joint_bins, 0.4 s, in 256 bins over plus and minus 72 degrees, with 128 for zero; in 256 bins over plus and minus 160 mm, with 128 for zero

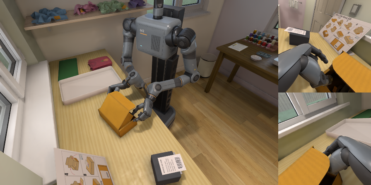R joints 11 7 -56 96 -50 -91 151, 533 -22 99, 80 20 -57, 24 -97 0, 0, tips 17 36 124, 24 53 125, 6 45 63, -14 43 56. L joints -15 20 -24 118 -31 -48 117, 539 200 94, 68 -45 -58, -56 -83 0, 22, tips 17 -19 123, 26 -72 125, 6 -44 75, -13 -40 66. Torso joints 672. Base. Camera 914 561 783, -55 -47 -69, -64 77 -2

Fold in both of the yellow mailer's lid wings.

128 128 128 128 128 128 128 0 128 128 128 128 128 128 128 128 128 128 128 128 125 147 138 138 149 129 118 55 128 128 128 128 128 128 128 128 128 128 128 128 128 128 128 128
